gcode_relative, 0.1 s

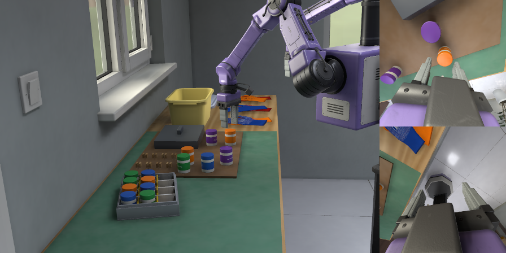R 513 -152 241, 0 0 -100, 0 -100 0, 94. L 480 256 101, 0 1 -100, 24 -97 -1, 54. Base. Camera -914 1364 604, 80 -53 -28, -56 -83 -5

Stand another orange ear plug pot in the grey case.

G4 P0
